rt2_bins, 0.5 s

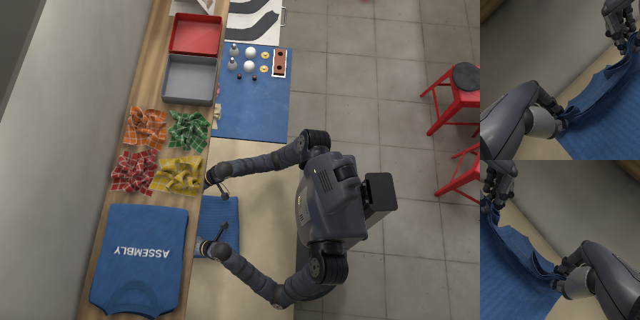R 557 -126 134, 29 9 -95, 91 27 30, 0, tips 15 36 125, 23 50 126, 5 51 126, -13 47 122, -27 49 110. L 564 64 133, 28 -11 -95, -89 35 -30, 0, tips 14 -38 125, 18 -52 126, 5 -51 125, -13 -48 122, -28 -49 110. Base. Camera 385 411 1784, -3 -39 -92, -100 3 1

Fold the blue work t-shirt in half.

0 166 125 114 123 147 131 255 128 128 128 128 128 128 128 128 128 128 128 128 128 128 128 166 125 113 135 147 124 255 128 128 128 128 128 128 128 128 128 128 128 128 128 128 128 128 128 128
